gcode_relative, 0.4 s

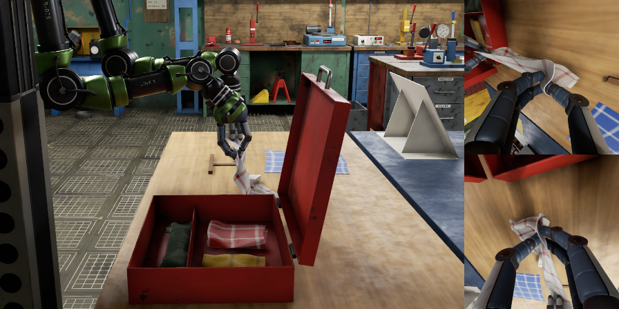R 528 -104 154, 15 -1 -99, -98 9 -15, 0, tips 0 -5 146, 12 5 146, -12 5 148. L 529 97 152, 10 -58 -81, 0 81 -58, 0, tips 0 6 146, 12 -4 147, -12 -2 147. Base. Camera 519 -1531 545, 0 96 -27, 100 0 0

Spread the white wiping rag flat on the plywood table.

T1 G91 G1 X-32.8 Y0.1 Z-30.0 A-0.2 B-0.6 C0.2 S0.0
T2 G91 G1 X-32.4 Y-0.2 Z-30.2 A-3.7 B0.4 C0.0 S0.0
